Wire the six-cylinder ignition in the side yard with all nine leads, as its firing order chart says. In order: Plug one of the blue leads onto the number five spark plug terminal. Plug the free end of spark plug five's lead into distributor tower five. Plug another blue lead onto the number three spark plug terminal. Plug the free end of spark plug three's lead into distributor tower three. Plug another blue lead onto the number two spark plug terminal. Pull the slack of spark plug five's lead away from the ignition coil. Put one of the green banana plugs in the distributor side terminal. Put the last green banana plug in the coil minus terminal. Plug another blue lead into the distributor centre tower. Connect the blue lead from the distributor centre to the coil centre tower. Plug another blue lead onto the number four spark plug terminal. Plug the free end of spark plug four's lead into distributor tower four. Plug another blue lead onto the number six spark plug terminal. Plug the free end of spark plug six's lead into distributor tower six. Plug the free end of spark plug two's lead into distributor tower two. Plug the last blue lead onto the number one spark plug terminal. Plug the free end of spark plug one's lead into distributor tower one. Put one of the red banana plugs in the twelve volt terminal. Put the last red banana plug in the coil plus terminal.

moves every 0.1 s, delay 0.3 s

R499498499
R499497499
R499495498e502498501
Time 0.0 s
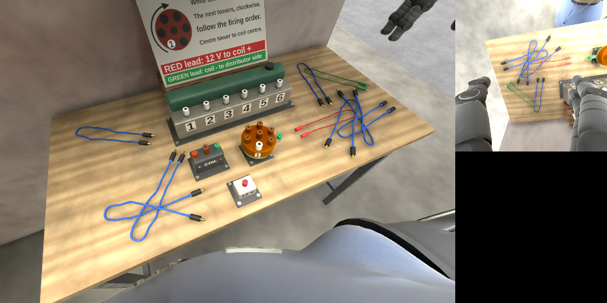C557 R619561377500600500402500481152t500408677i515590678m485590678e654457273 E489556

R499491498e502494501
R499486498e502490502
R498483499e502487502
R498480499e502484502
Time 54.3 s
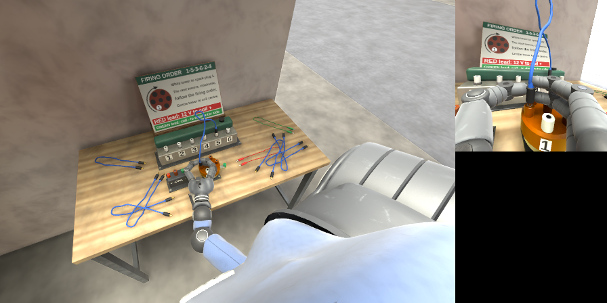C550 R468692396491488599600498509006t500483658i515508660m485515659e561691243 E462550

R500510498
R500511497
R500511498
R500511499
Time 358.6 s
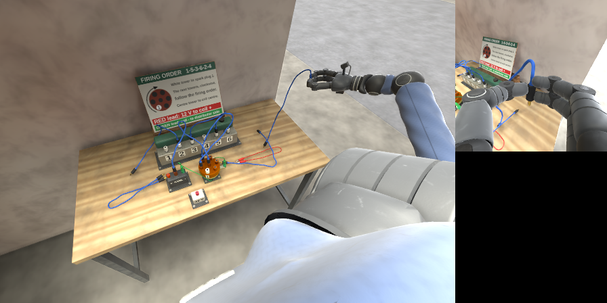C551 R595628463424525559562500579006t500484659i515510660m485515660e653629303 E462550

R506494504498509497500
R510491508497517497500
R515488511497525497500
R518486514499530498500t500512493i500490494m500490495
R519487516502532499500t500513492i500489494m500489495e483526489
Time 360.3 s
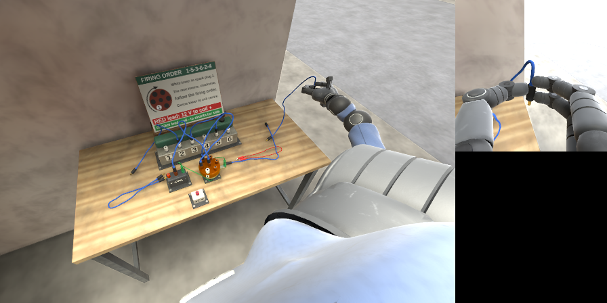C551 R607649475496526597600500504006t500484658i515510660m485515660e627663285 E462550

R495514496500501500500e494505497
R498505497e497502500
hold
hold
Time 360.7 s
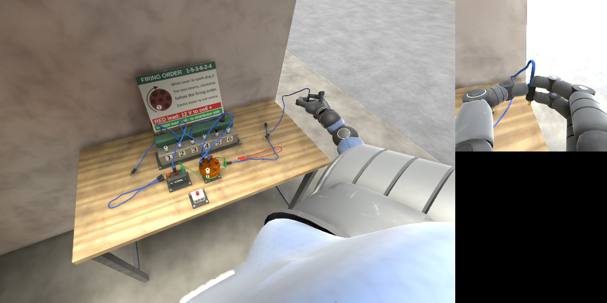C551 R604663473496526597600500504006t500484659i515510661m485515660e622667281 E462550

hold
hold
hold
R499497498
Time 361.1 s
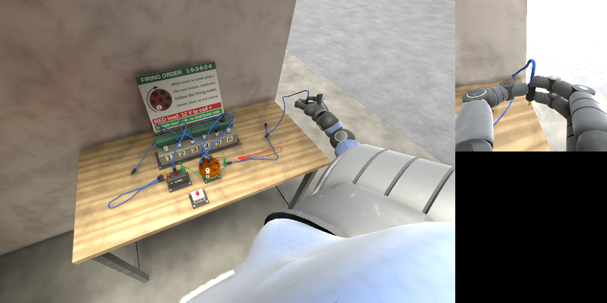C551 R604663473497526597600500503006t500484659i515510661m485515660e622668281 E462550

hold
hold
hold
R490493497502499497500t500513493i500490494m500489495
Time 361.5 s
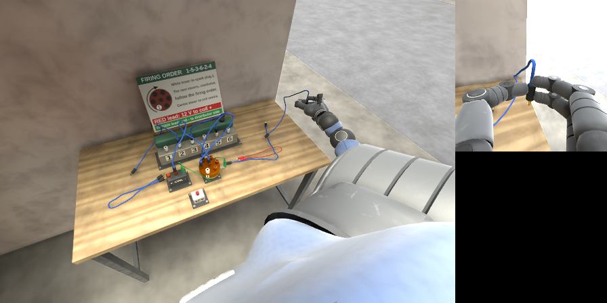C551 R604663473497526597600500503006t500484659i515510661m485515660e622668281 E462550

R478487496505499495500i500489494
R466484496506499495500
R457483498505499496500t500513492e486509506
R453485501503498500500
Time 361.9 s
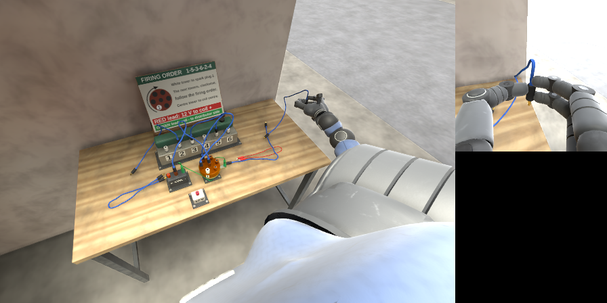C551 R601661472497524597600497504006t500484659i515510661m485515660e620669280 E462550

R451488504500497505500t500515491i500488493m500487494
R451494507496497511500t500514492
R452498510493496516500t500513492i500489493m500488494e483505527
R453505509493492514500t500514492i500488493e491500525
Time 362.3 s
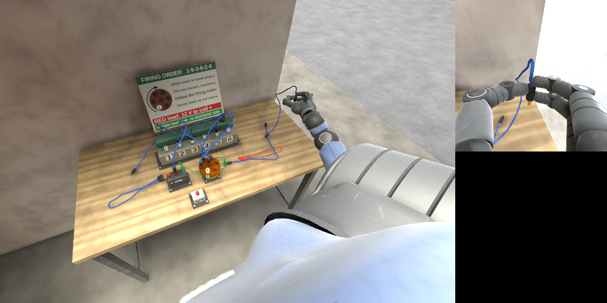C551 R582655473495519598600495506006t500484659i515510661m485515660e613673285 E462550

R457512503496488509500t500516490i500487492m500486493e498497517
R467519491503484498500t500517489i500486491m500485492
R478522481512482487500t500518489i500485491m500484492
R488522475518483481500
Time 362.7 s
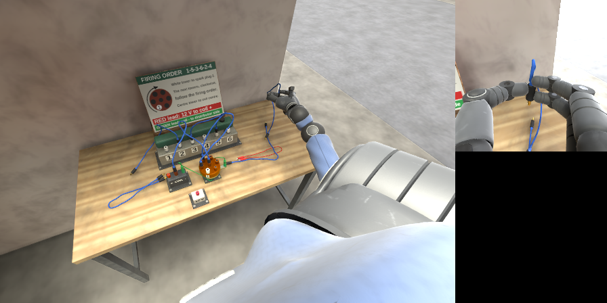C551 R561657477482525595598515515005t500484659i515510660m485515660e607675293 E462550

R493521473521485479500
R489520471522488479500
R482520470520491482500
R472518470516493488500e501501482
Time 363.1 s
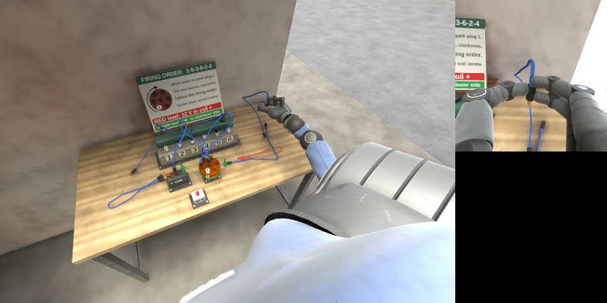C551 R551666469463514592592490538005t500485659i515509660m485515660e615672283 E462550

R464514470512494493500
R459510472507495498500
R456507474502496502500
R455505477499496505500t500515491i500488493m500487493
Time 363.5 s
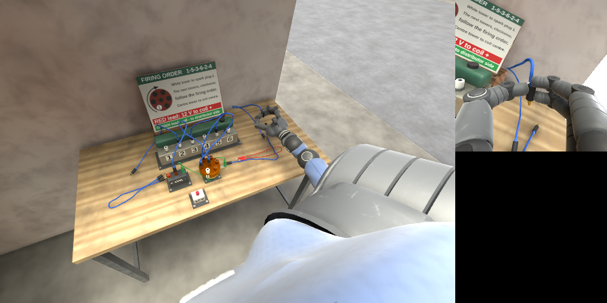C551 R541675457453499588581458542004t500485659i515509660m485515660e615673274 E462550

R455504478496497507500t500513492i500490494m500488494
R454503479494497508500e479511494
R453502480493497508500
R453501482493497508500
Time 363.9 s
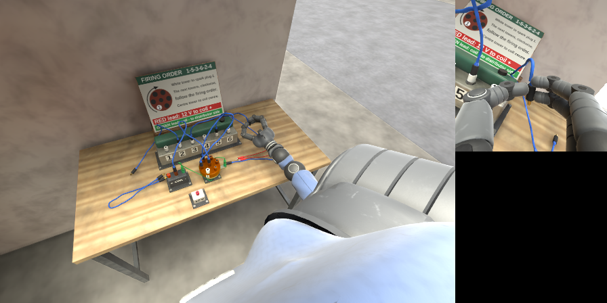C551 R519679445448495586580462546005t500485659i515509660m485515660e605679269 E462550

R452501482493497509500
R452502483493497509500
R451501485493497508500
R454502489493497507500
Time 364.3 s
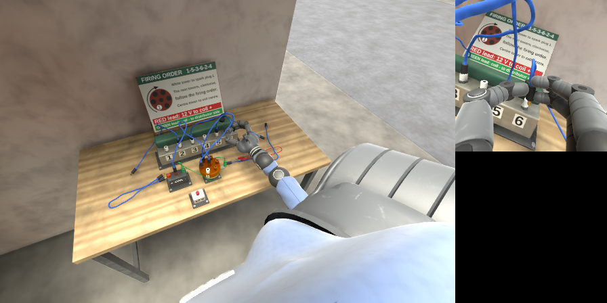C551 R501680438446497584582476552005t500485659i515509660m485515660e594684266 E462550

R459502495494498506500t500514492i500489494e475508507
R469502503496499504500t500516490i500488493m500486493e481506512
R480501509t500517489i500486492m500485492
R487501509t500518488m500484491
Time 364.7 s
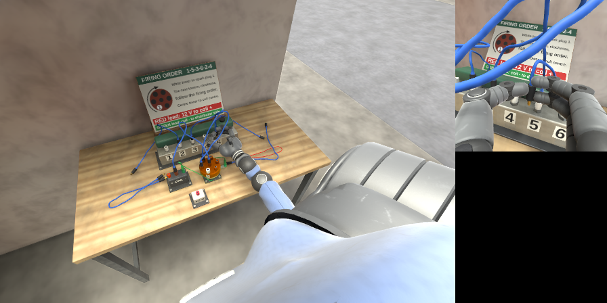C551 R481682434443500582582492557005t500485659i515509660m485515660e580689266 E462550

R492500508500499500500
R494500507i500486491m500484492
R494500507
R493500507
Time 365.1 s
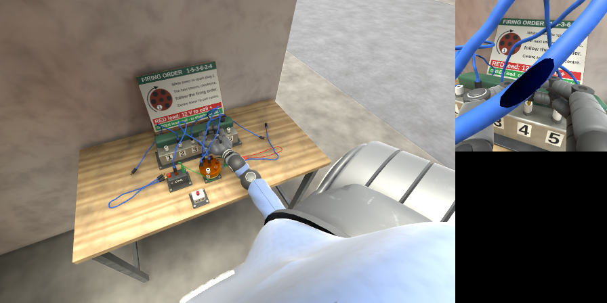C551 R472683437443500582582496557005t500485659i515509660m485515660e575690271 E462550

R493501507
R495500506
R497500504
hold
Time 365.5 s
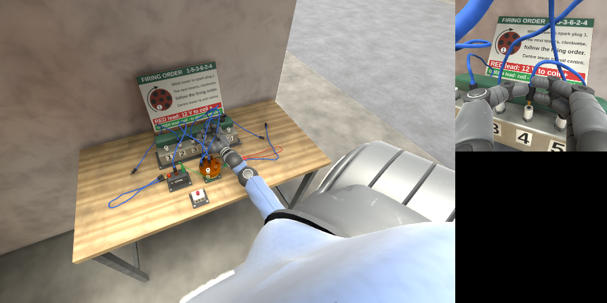C551 R469684441442500582582496558004t500485659i515509659m485515660e572691275 E462550

R499499499
hold
hold
hold
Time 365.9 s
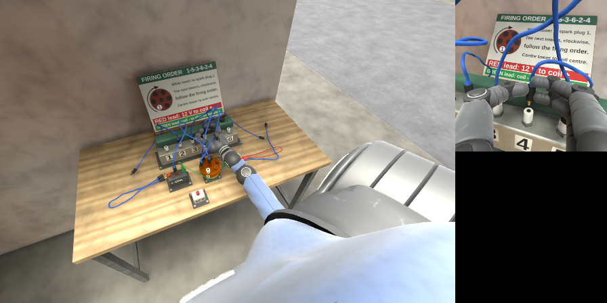C551 R468684443442500582582496558004t500485659i515509659m485515660e572691276 E462550

hold
R499501498502501497500
R500504497504502495500
R499505497
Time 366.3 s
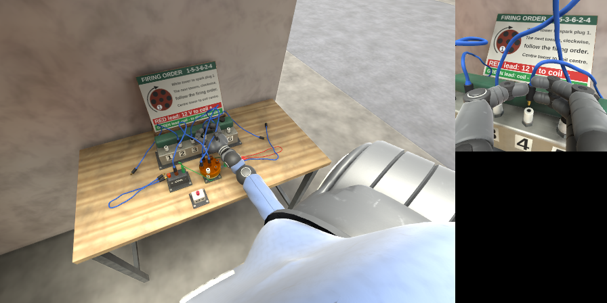C551 R468685443442500582582496558004t500485659i515509659m485515660e571691276 E462550

R499504498
R500503499t500517489i500487493m500485492
R500503499t500513492i500490495m500488494
R499502499
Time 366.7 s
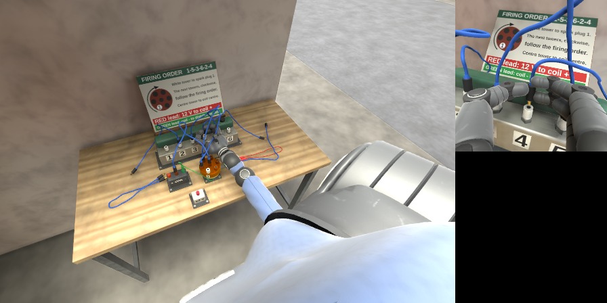C551 R468687442444499583582490556004t500485659i515508659m485515660e571691275 E462550

R498501500
R498501500t500514491
R498502500t500516490i500488493m500486493
R499503500t500517489i500486492m500485492
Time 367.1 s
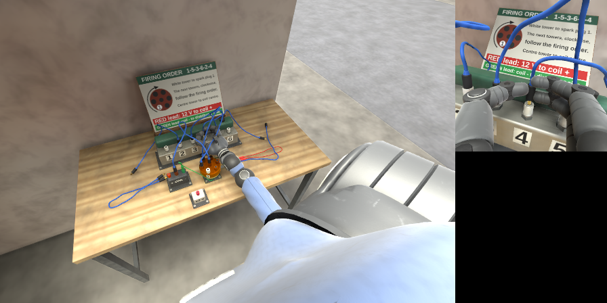C551 R468688443444499583582490556005t500485659i515509660m485515660e570691275 E462550

R499504499t500518488m500484492
R499504499
hold
R499503499
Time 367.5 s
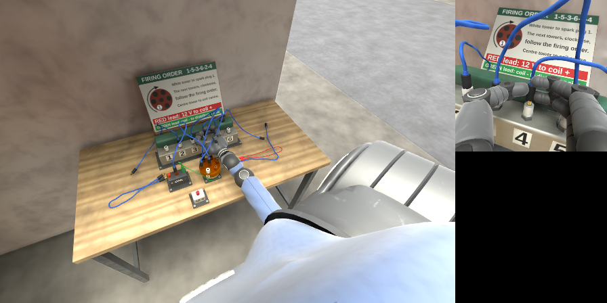C550 R468689443444499583582490556004t500485659i515509660m485515660e570691276 E462550

hold
hold
R499505499
R499508499t500519488i500485491m500483492
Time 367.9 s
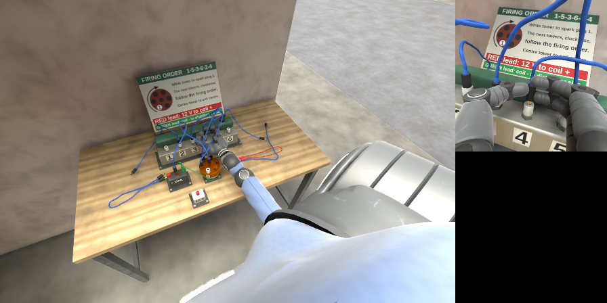C550 R468689443444500583582490556004t500485659i515509660m485515660e570691276 E462550

R499510499
R498509500
R499510498
R500511497
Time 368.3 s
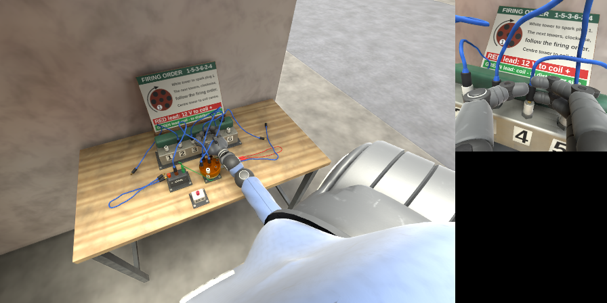C550 R468690443444499583582490556004t500485659i515509660m485515660e570691276 E462550

R500512499
R499512500
hold
hold
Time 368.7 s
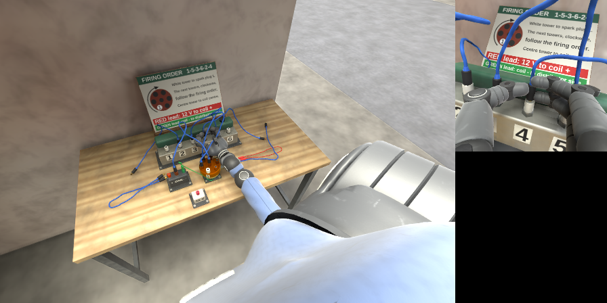C550 R468691444444499583582490556004t500485659i515509660m485515660e570691276 E462550

hold
hold
hold
R499504499
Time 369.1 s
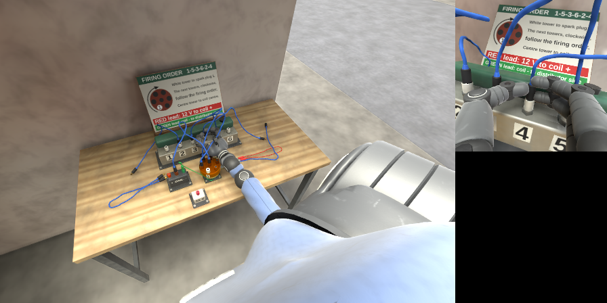C550 R468691444444499583582490556004t500485659i515509660m485515660e570691276 E462550

R499499499
R499498499
R499497499
R499496499
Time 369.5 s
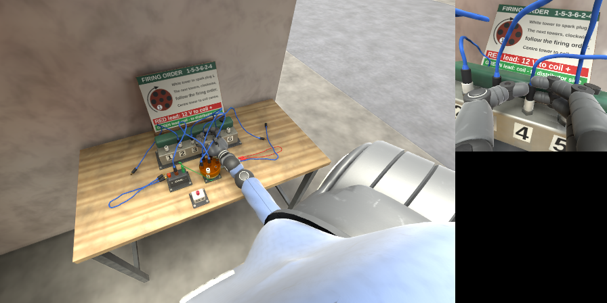C550 R468691443444500583582490556004t500485659i515509660m485515660e570691275 E462550

hold
hold
R499498499t500516489i500487492m500485492
R499499499t500506495i500498497m500494496
Rt500494500i500510500m500505499
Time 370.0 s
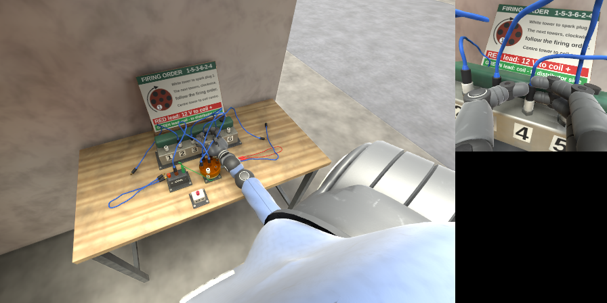C551 R469691442444500583582490556004t500485659i515509660m485515660e570691274 E462550

Rt500490501i500515500m500509499
R500497497t500489501i500515500m500509500
R502495496t500492500i500512501m500508501
R505492494t500498499i500504500m500506501
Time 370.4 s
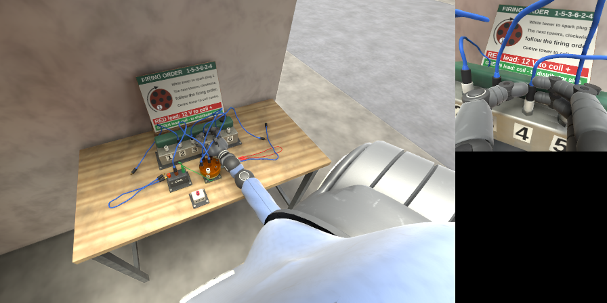C551 R468691443444500583582490556013t500481659i515515659m485518659e570691274 E462550

R507490491i500500501m500505501
R511488487499500501500
R516487484498500501500i500498500m500499500e519495488
R523488480496499502500m500497500
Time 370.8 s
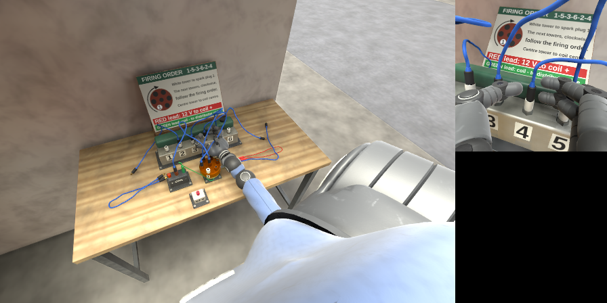C551 R470689440444500583582490556029t500474658i515525660m485526660e572691272 E462550

R529489480495499502500
R534492483494499501500
R536493488494498499500
R536493491494497498500
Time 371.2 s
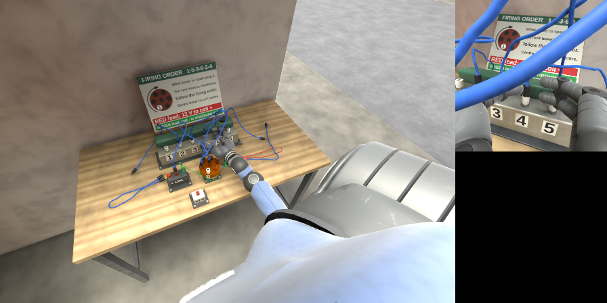C551 R480684432443504582582496557027t500475658i515524660m485525660e582689265 E462550

R537493493495497497500
R537493494495498497500
R538494495495498497500
R537494495495497496500
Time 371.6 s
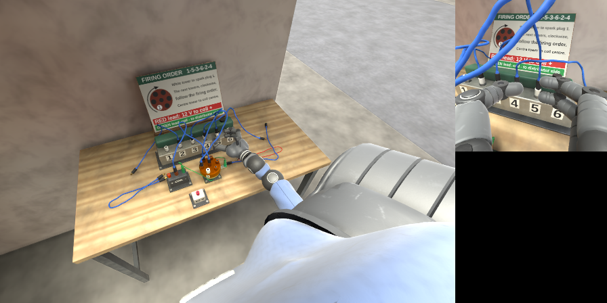C551 R496682428440512579580499560027t500475658i515524660m485524660e598682262 E462550

R535494496495497496500e543475509
R528494498496498497500
R520496498497498498500
R510498498
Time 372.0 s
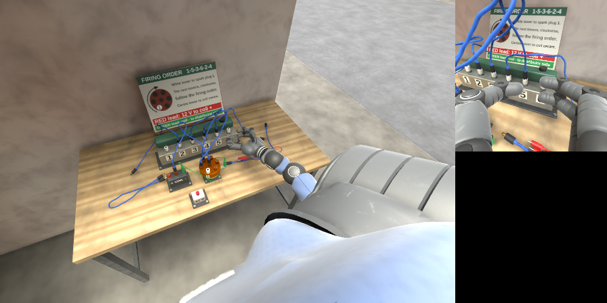C551 R513680426438523575577500563027t500475658i515524660m485524660e616673264 E462550

hold
hold
hold
hold
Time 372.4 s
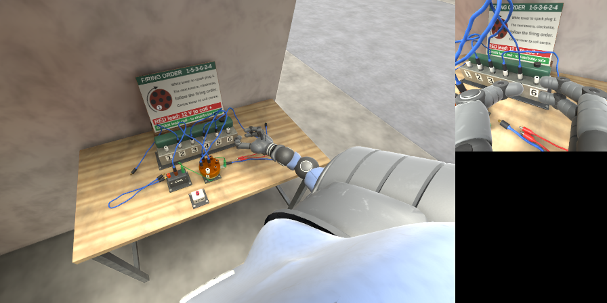C551 R517680426437525574576501565027t500475658i515524660m485524660e622669265 E462550

R500500499
R500500499
R500499499
hold
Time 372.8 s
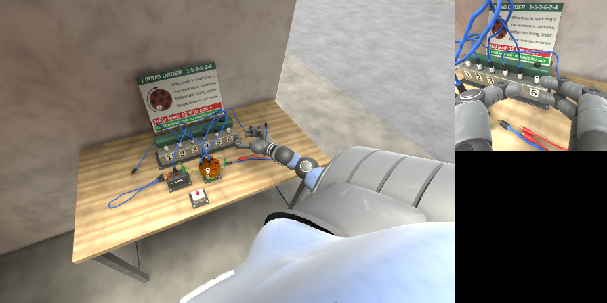C551 R517680426438525574576501564027t500475658i515524660m485524660e622669265 E462550

hold
R505503504498498495500
R511508511496495490500
R516513518494492487500e520483543
R518517521492489483500e511487551
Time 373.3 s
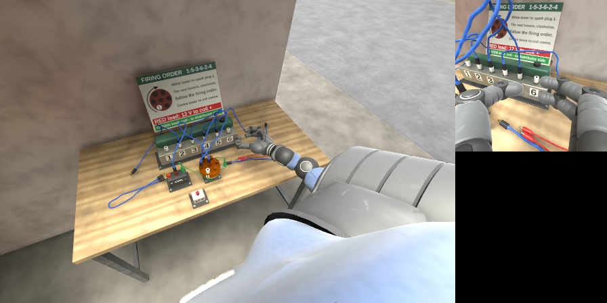C550 R519682428437530572575498566027t500475658i515524660m485524660e624667267 E462550

R519518523490487481500e506487559
R519517523489486481500e502484566
R518516521489486481500e502479569
R516515519489487482500e508467572
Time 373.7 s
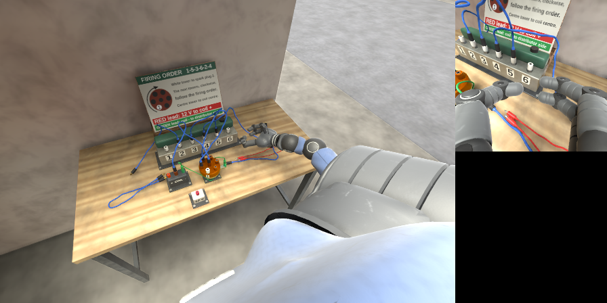C551 R526689436436550559564490577027t500475658i515524660m485524660e629661287 E462550

R515516519489487482500
R516518520489485481500
R516518519490486483500
R514515518492488485500e495458562
